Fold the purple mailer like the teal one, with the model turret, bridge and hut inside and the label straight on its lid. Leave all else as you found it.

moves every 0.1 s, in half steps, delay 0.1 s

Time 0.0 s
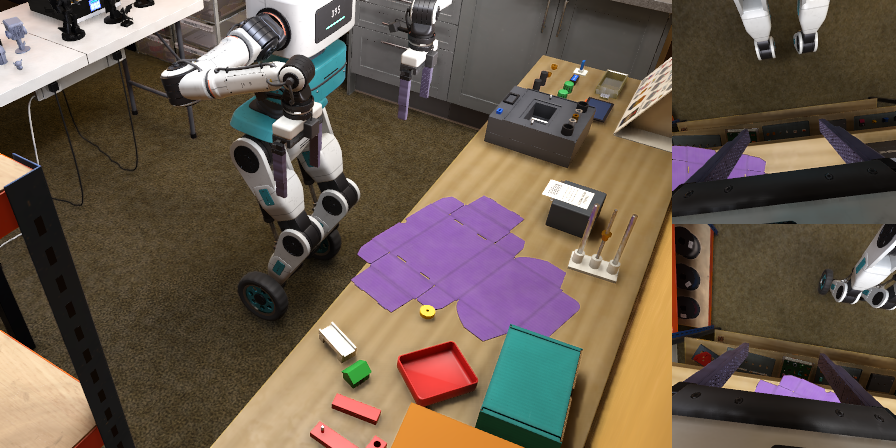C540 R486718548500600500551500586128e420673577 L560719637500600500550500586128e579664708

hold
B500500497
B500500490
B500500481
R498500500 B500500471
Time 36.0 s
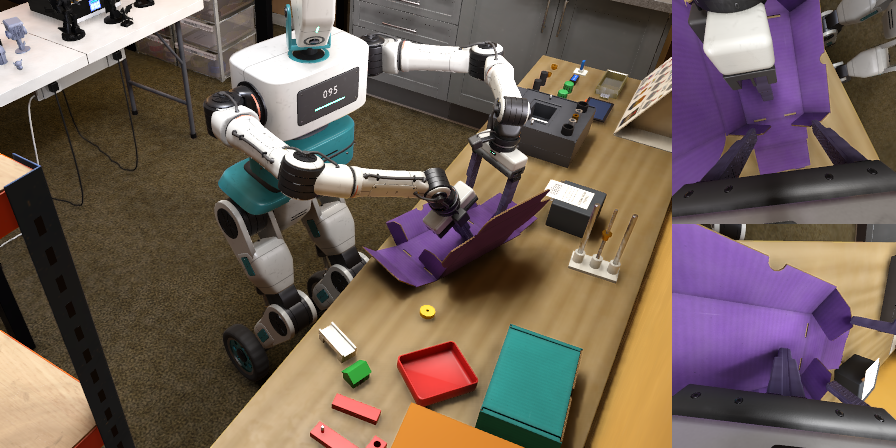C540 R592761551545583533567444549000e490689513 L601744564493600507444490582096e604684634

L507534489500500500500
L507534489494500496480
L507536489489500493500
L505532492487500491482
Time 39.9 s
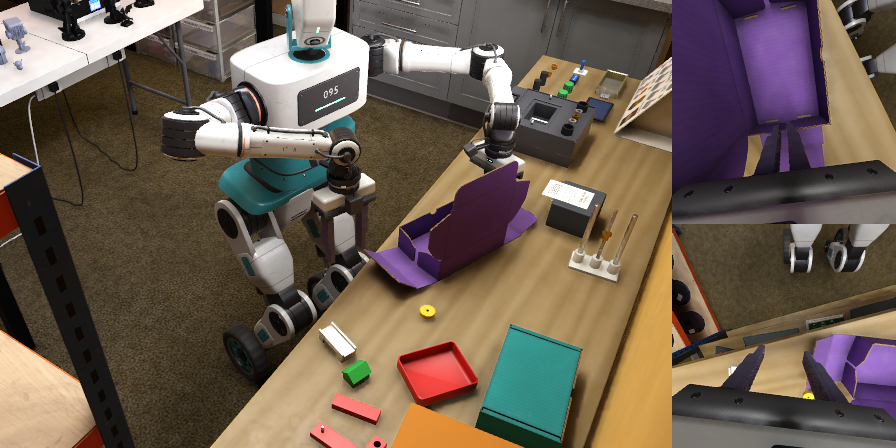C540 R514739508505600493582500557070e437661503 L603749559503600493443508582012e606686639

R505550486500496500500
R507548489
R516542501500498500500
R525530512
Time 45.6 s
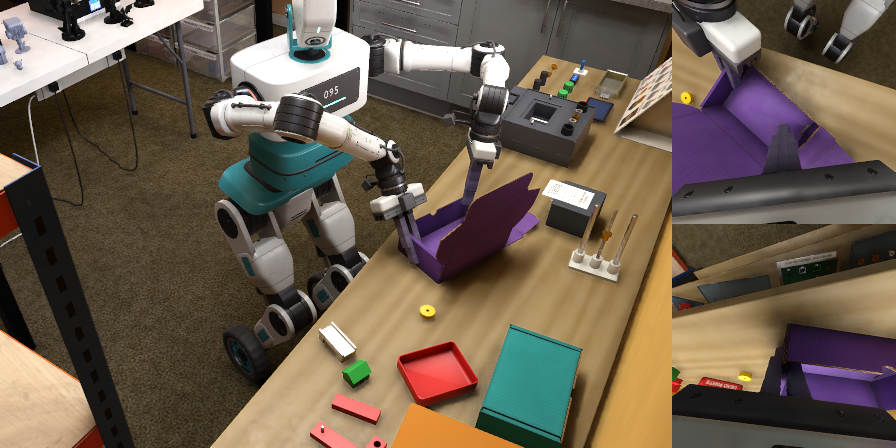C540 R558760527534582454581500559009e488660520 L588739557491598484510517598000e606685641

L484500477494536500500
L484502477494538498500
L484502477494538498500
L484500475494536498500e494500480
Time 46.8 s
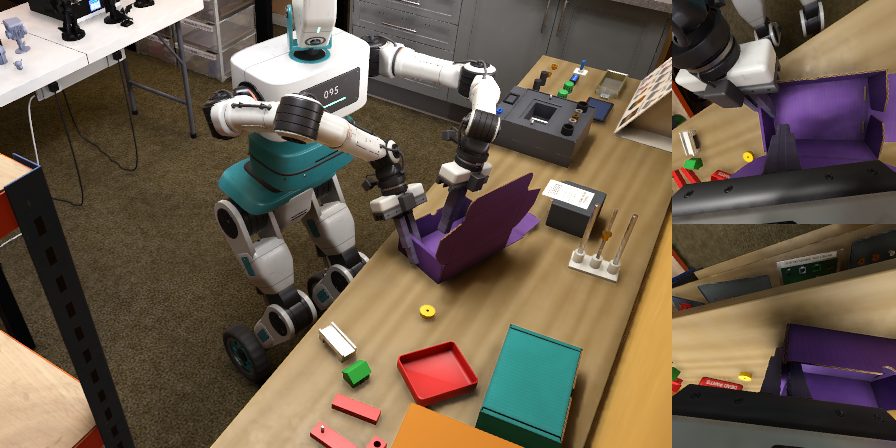C540 R558760526534582453581500559009e488660520 L568740529480597487577524559000e593686611

L459516467
L478526482
L493532492
L498532498
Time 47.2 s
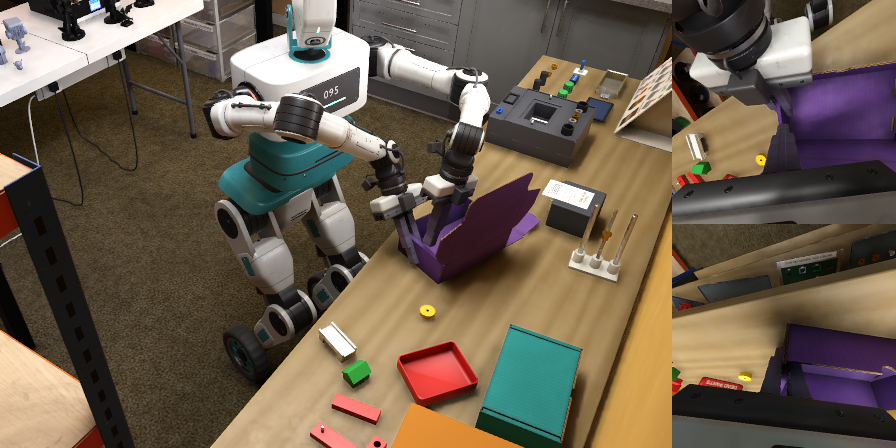C540 R558760526534582453581500559009e488660520 L562744524481597486577524559000e589688606

L500530502
R500504500500500502510 L500534502
R500504500500500502508 L500536502
hold
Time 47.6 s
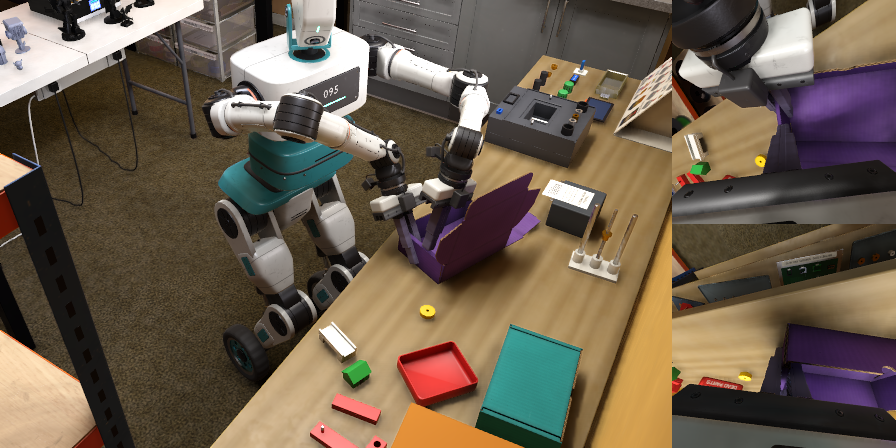C540 R558760526534582453581500559009e489660520 L561746524480597484577525559000e590689607

hold
R502504502502498500500 L500534502
hold
hold
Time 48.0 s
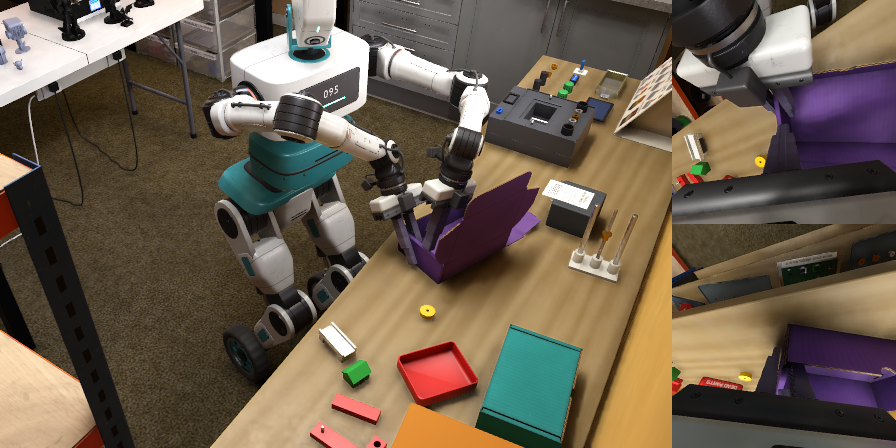C540 R557760527534582454581500559016e488660520 L561746524480597484577526559000e590690607

hold
L500534502
L500534502
L500536502
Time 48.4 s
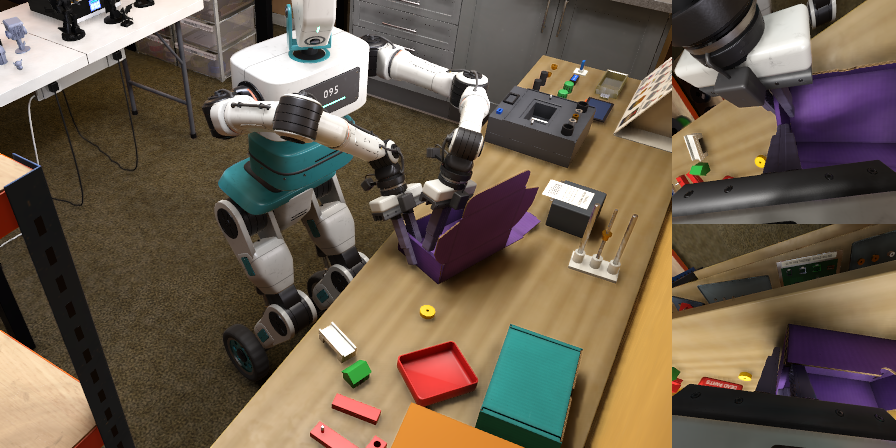C540 R557760527534582454581500559016e488660520 L562746524480597484577526559000e590690607

L500538502
L500536502
L500524502
L500512502
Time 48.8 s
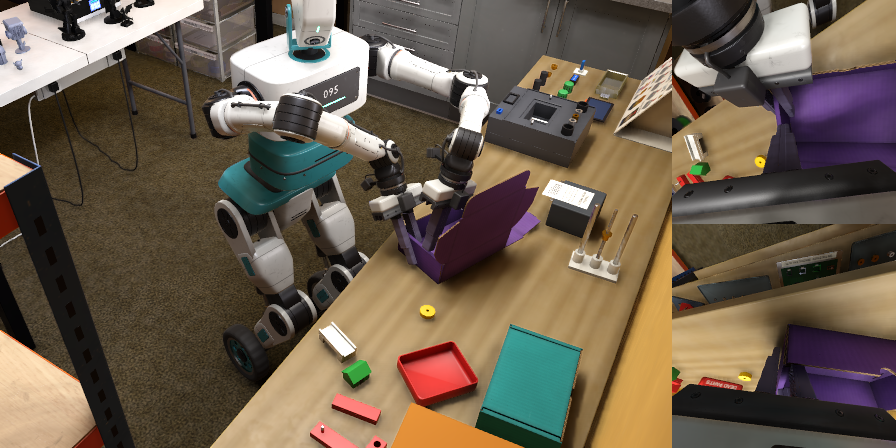C540 R557760527534582454581500559016e488660520 L562746524480597484577526559000e590690607

L500510502502500498500
hold
hold
R502504498500500500484 L502484502502498498500
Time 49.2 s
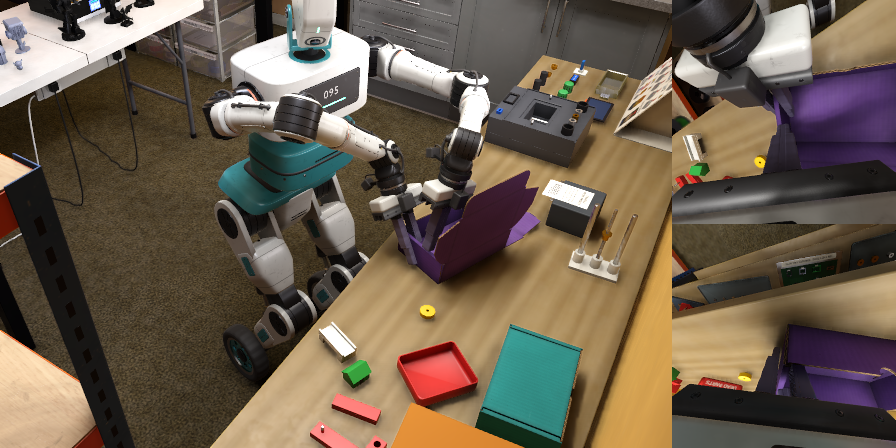C540 R557760527534582454580500559016e488660520 L562746524480597485577525559000e590690607

L509460507
L530448530500498498500
L553456558500498496500
R500504500 L564468571498498494500
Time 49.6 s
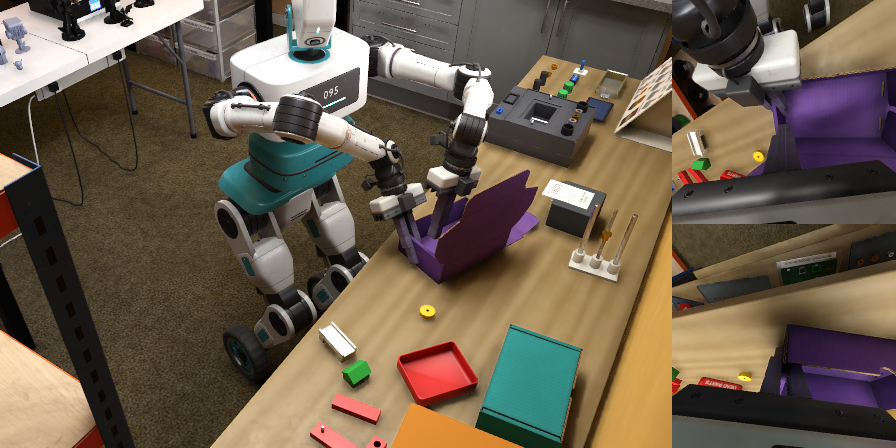C540 R558760527534582454580500559009e488660520 L566738528482597485577523560000e592686609

L566478575498498494500
L568486577501498492500
L570492579503500492500
L570498579503500492500
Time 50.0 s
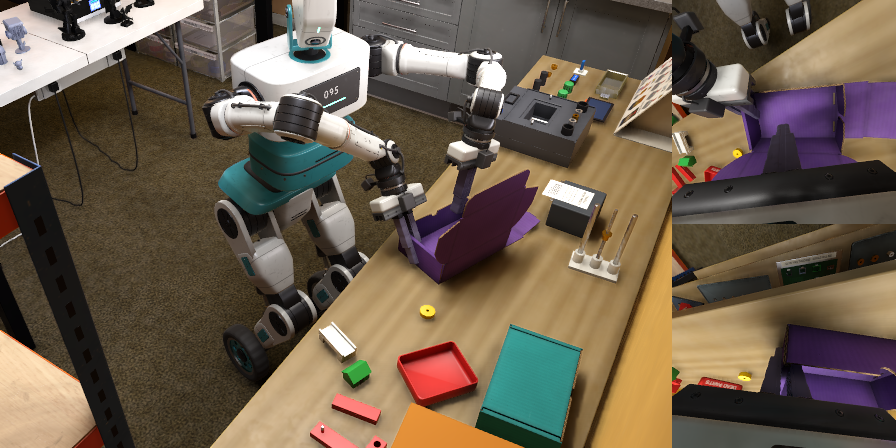C540 R558760527534582454580500559009e488660520 L581734545488598483577520561000e602684626

R498504498 L571506581505500490540e522496575
R494504494 L568510579507500489540e515492569
R487504489 L570512577507500491540e511498569
R483504485500498502500 L572516575505500492540e509510567
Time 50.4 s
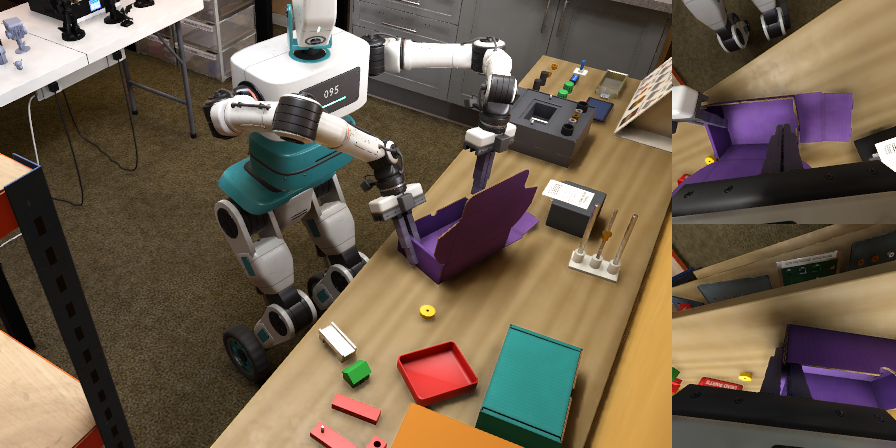C540 R557760526535582454580500560009e488659519 L596735562495599486578512561012e607683643

R481504485 L574524572505500492540e507516564
R481504485500498502500 L574532568506500494529e503512560
R481504485500498502500 L573538564506500494500
R483504485500498502500 L575538562506498494500
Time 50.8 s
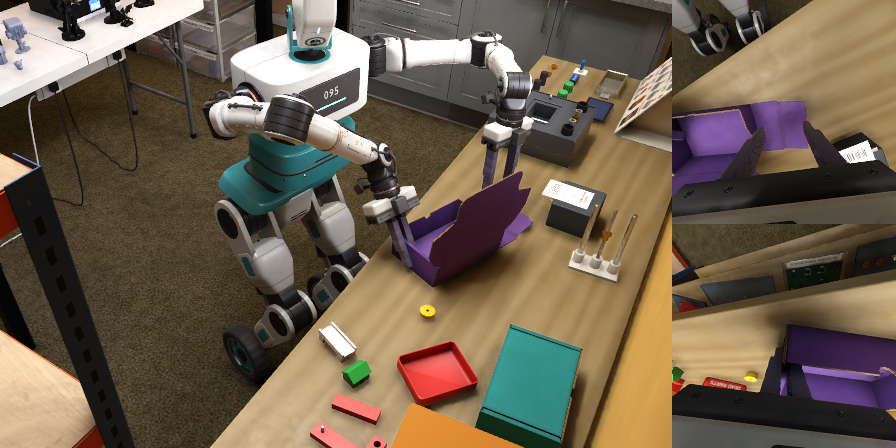C540 R553760523535582455579500561009e484659517 L612740578501599490579506562070e608686657

R485504487 L573538560506500494500
R489504491 L562542553504500496500
L549546540504500496500
L530548526
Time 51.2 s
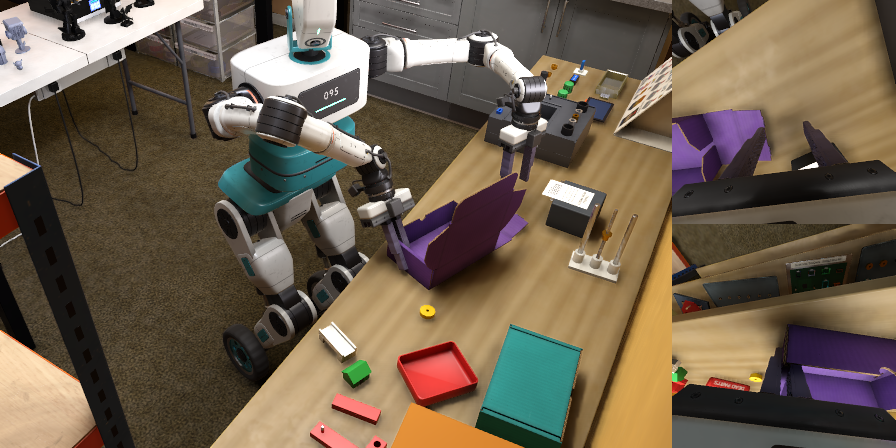C540 R551760521536582455578500562009e480659515 L627749590504600493579501562070e608689667

L513542509
L504526502
hold
hold
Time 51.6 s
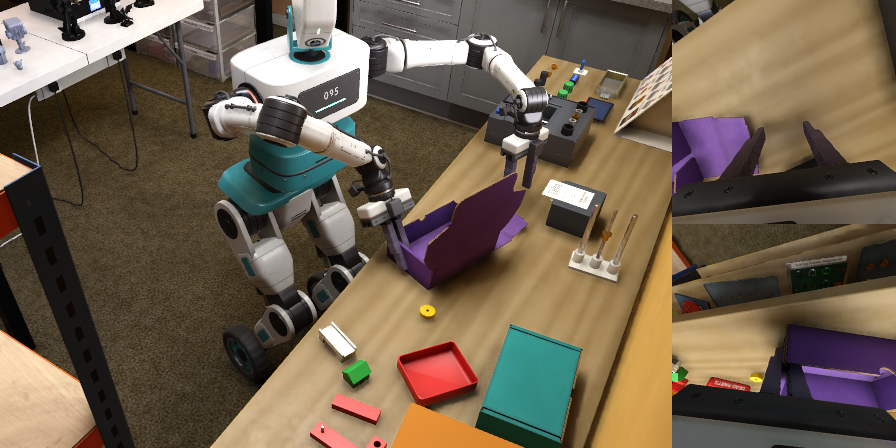C540 R551760521536582455579500562009e480658515 L630756592505600493579500562070e607692669

hold
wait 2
L498498500
hold
hold
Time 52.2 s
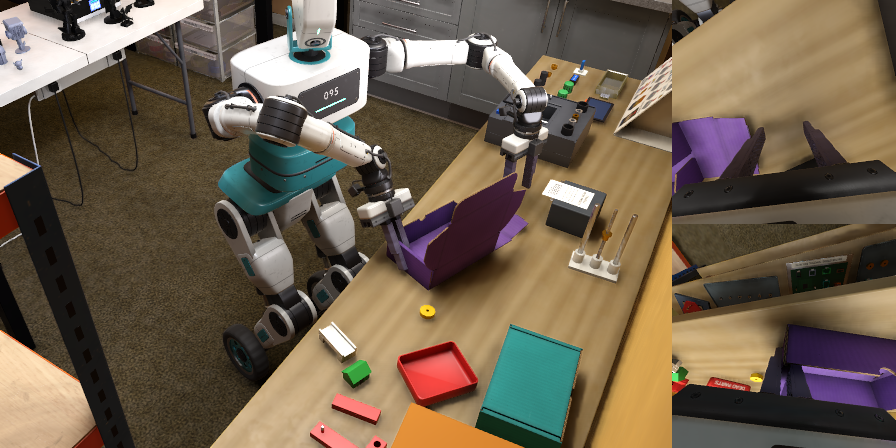C540 R551760521535582455579500562009e480658515 L630756592505600493579500562070e607692670

hold
L498516496
L494528494
L485530491
L481522487
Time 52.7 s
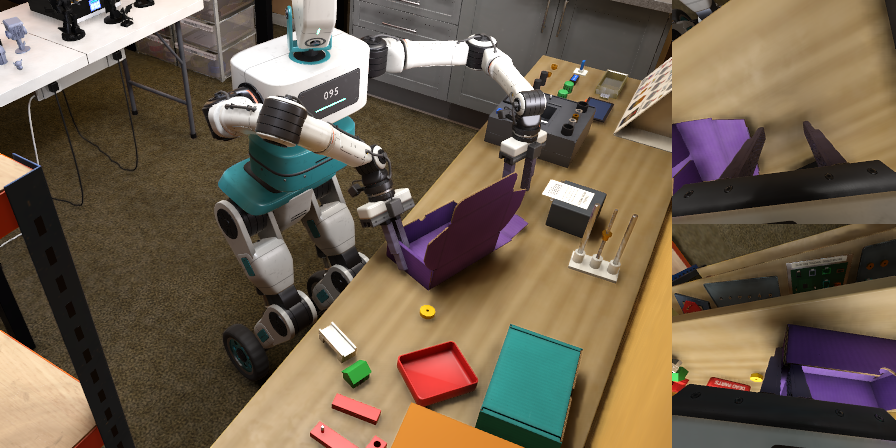C540 R551760521535582455579500562009e480658515 L629760592505600493579500562070e608694669

L481512485
L485498487
L489480489
L487462489
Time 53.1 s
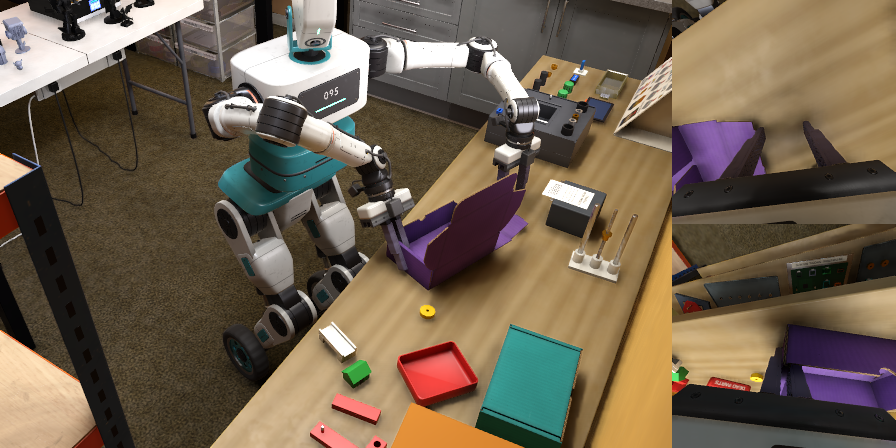C540 R550760521535582454579500562009e480658515 L625762590506600494578499562070e608694668

L483452485
L478448482
L474448476
L470450474e502476476
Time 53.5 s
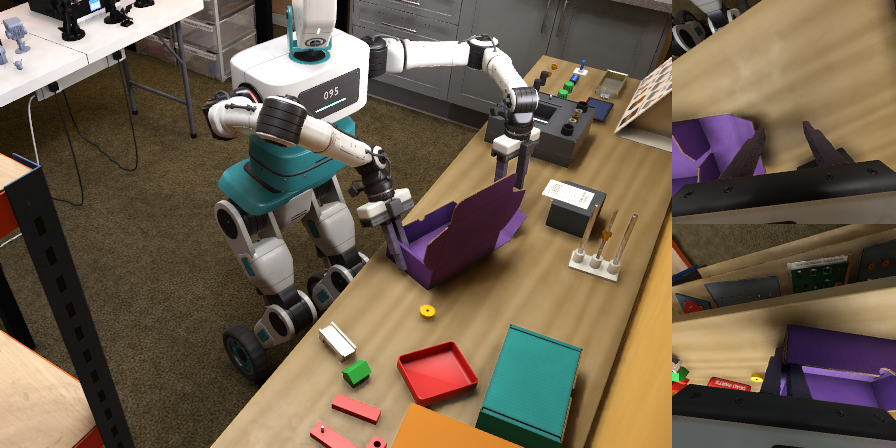C540 R550760521535582454579500562009e480658515 L621751586506600494579500562070e608690664

L466454473e502476472
L464460471e500476474
L461466469e500486470
L459466465e499490466
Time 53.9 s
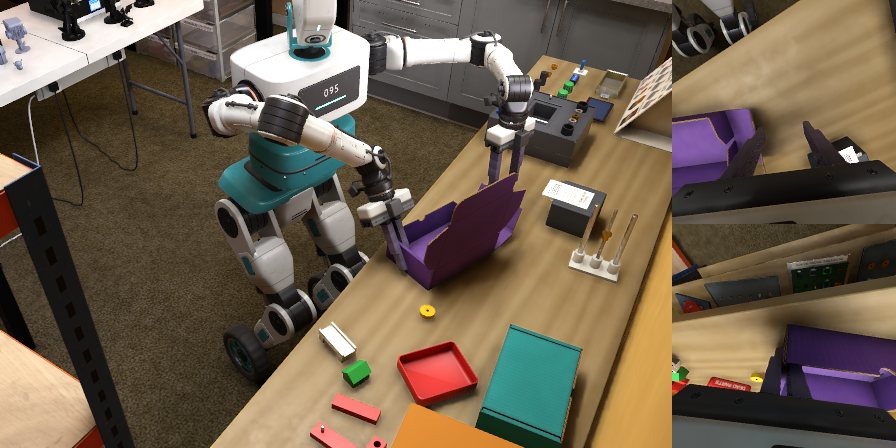C540 R550760521535582454579500562009e481658515 L615742581506600494579500562070e608686660

L457472463498498498500e497484468
L457478463496498498500e498486470
L455486463494500498500
L453494460490500501500
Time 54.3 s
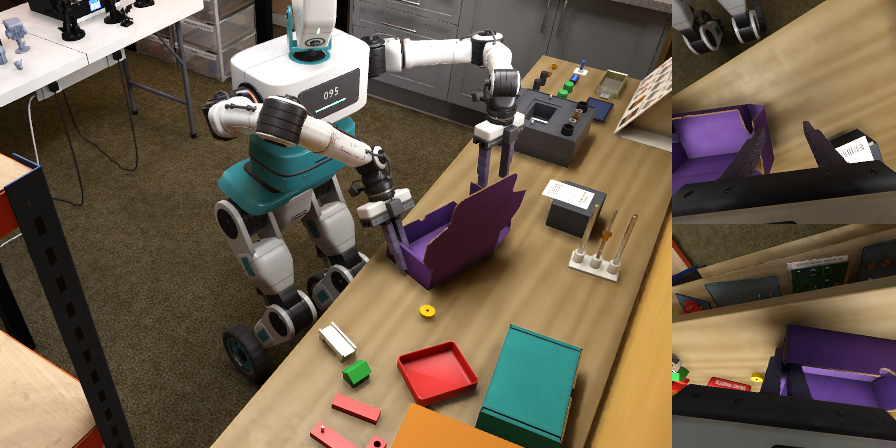C540 R550760521535582454579500561009e481658515 L604735573507599492578500562070e608683651

L451504460488500505500
L453512460485500507500
L457528465481500510500
L464540471477498510500
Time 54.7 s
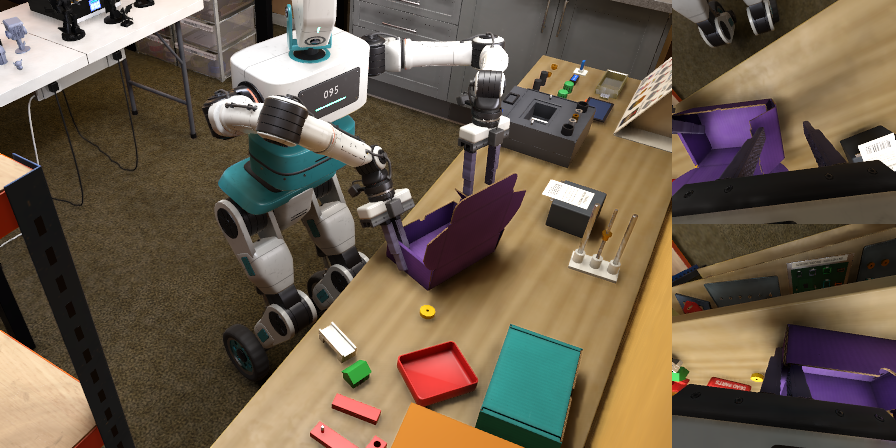C540 R550760521535582454579500561009e481658515 L594736564503598481578509562070e608685649

L476552480475498512500
L487556487475498512484
L495542488482496501500
L499524486491496491474
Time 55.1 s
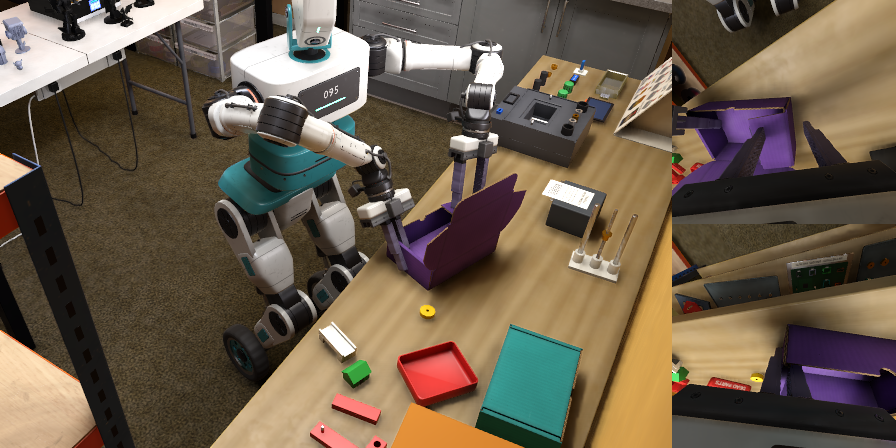C540 R551760521535582454579500561009e481658515 L589745560496594465576525560071e608692656

L503520482493496485500
L505526482491496483474
L511530483490496479500
L513532483494496474500
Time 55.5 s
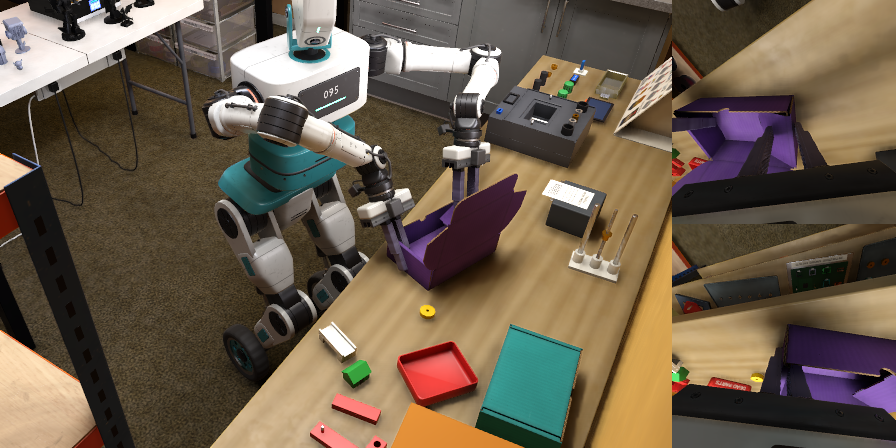C540 R551760521535582454579500561009e481658515 L589750556508590457576522561039e608695655

L515532485494496472500
L517534487494496472500
L515530491496498474500
L509522493500498478500e498502472
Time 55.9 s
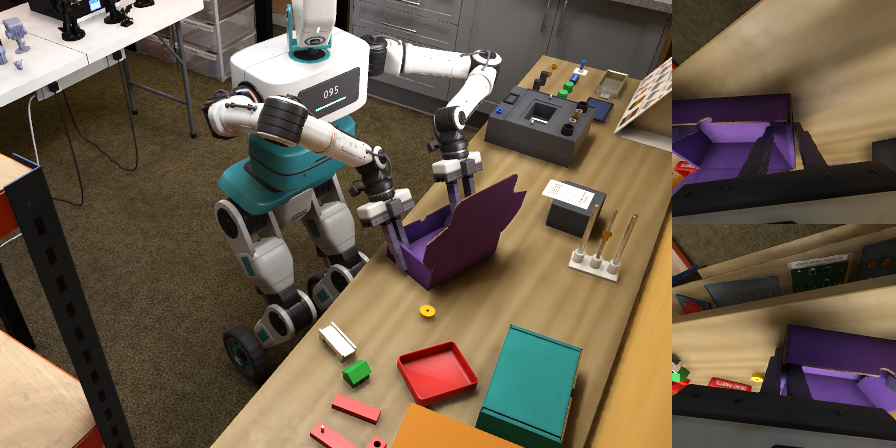C540 R551760521535582454579500561009e481658515 L591756553525585453578511562039e608698652

L506516496505498484500e498498470
L504512498505500490489
L506506502
L508502505502500500477
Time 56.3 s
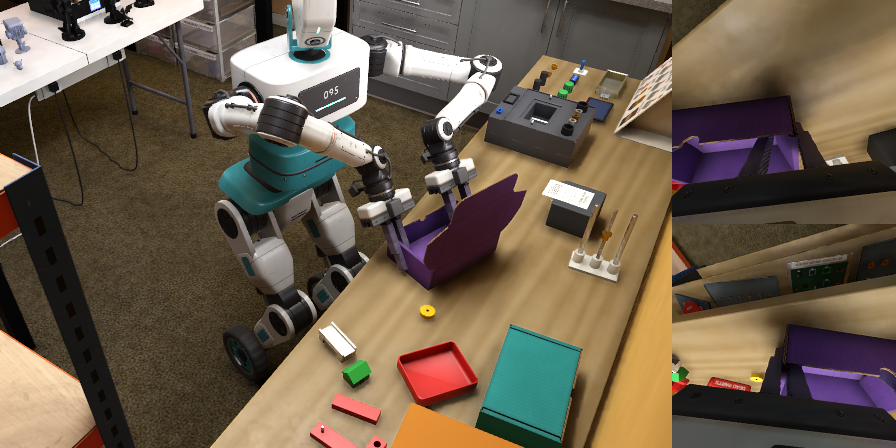C540 R551760521535582454579500562009e481658515 L592760552536582455578500562039e607698647

L511500507
L511498507500500500461
L513498509
L504498502500500500500
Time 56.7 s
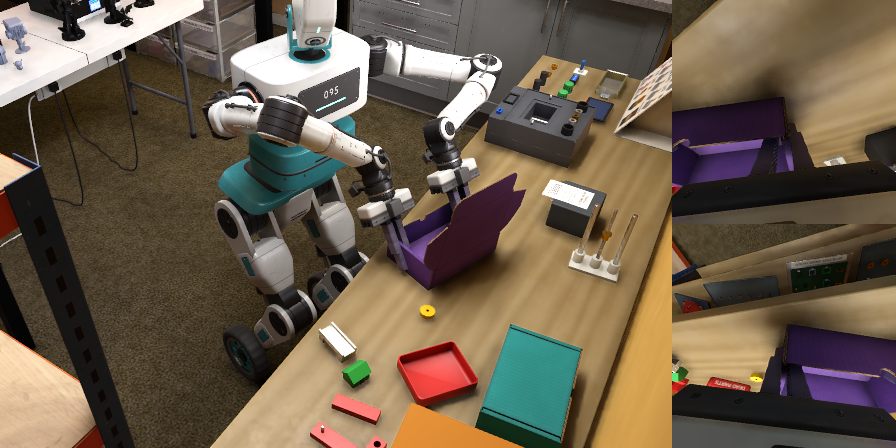C540 R550760521535582454579500562009e481658515 L594760554535582455578500562009e608698649

L504500502
L502502502
hold
hold
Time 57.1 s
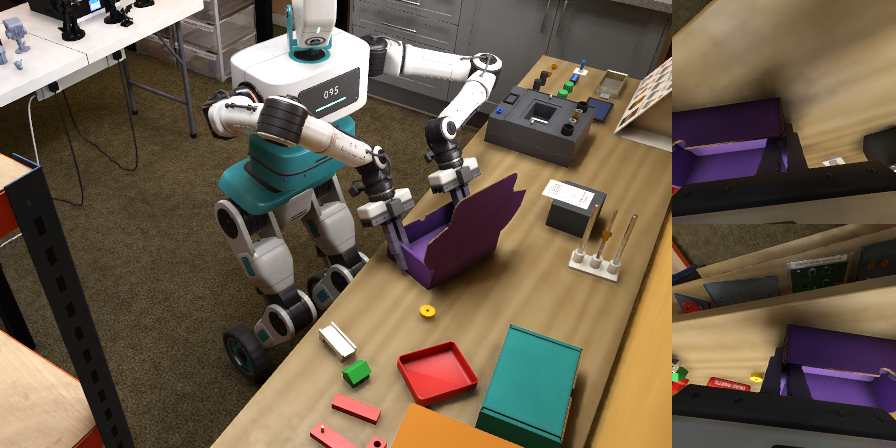C540 R551760521536582455579500562009e481658515 L595760554535582455579500562009e608698650

R498504500502500502515 L502500500
hold
hold
hold
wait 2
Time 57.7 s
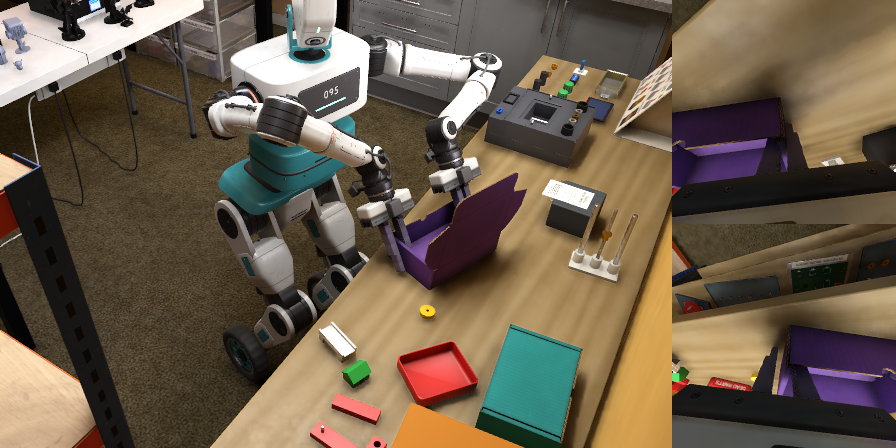C540 R550760521535582454579500562023e481658515 L595760554535582455578500562009e608698650

hold
hold
R502500502
R500486504
R496468506502500502500
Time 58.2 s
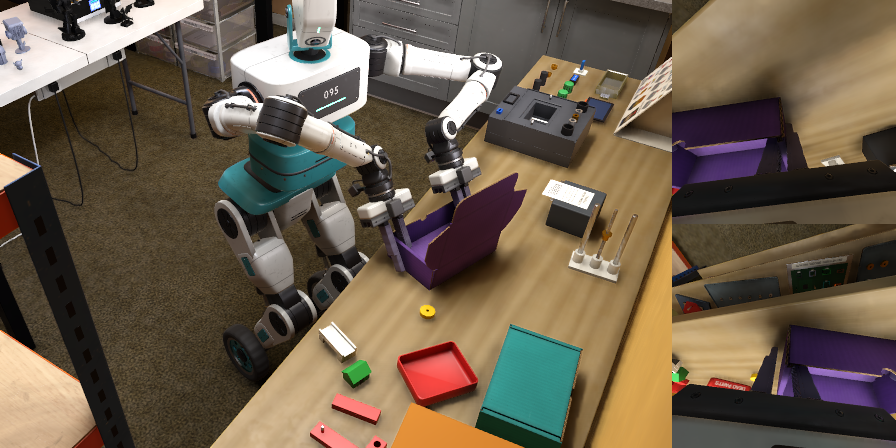C540 R550760521535582455579500562024e480658515 L595760554535582455578500562009e608698650

R491448509506500504500e472462506
R487436513509500507500
R485430519511500509500
R488436523515500509500
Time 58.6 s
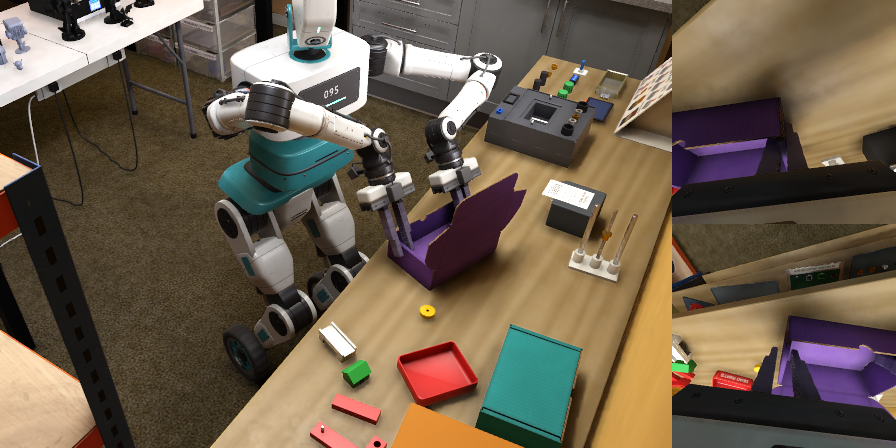C540 R548746524531586460579500562024e473649516 L595760554535582455578500562009e608698650

R516456523523500508500
R544480523531500508500
R560492523535498505500
R564492525536496503476
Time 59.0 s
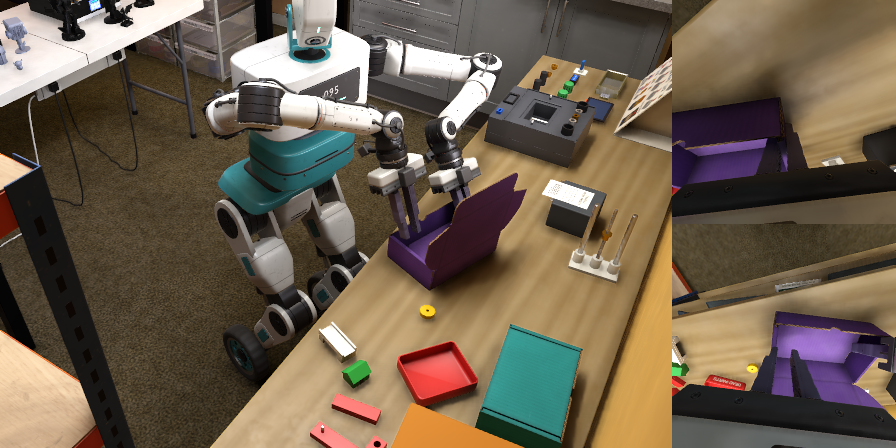C540 R553740529527593476579493561024e471650515 L595760554535582455578500562009e608698650

R566492527536496503500
R572496528535494505500e550546504
R583502534529494506500e572546522
R593506537523496506500e587548539
